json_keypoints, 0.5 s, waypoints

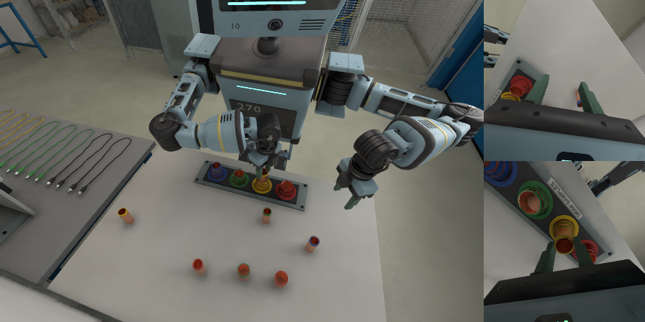R 308 66 102, -1 1 -100, -87 49 1, 36. L 368 330 153, 1 -1 -100, 87 49 0, 58. Base. Camera 801 143 727, -62 -20 -75, -31 95 0
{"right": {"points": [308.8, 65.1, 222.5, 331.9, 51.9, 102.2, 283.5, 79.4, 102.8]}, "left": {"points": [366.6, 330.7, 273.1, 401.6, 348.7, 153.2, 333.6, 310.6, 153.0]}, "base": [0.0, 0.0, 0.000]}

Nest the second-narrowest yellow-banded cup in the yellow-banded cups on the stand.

{"right": {"points": [308.8, 65.6, 196.6, 327.7, 54.7, 76.4, 288.1, 77.0, 76.8]}, "left": {"points": [366.7, 331.0, 273.6, 401.5, 348.7, 153.6, 333.5, 310.6, 153.6]}, "base": [-0.2, 0.1, 0.000]}
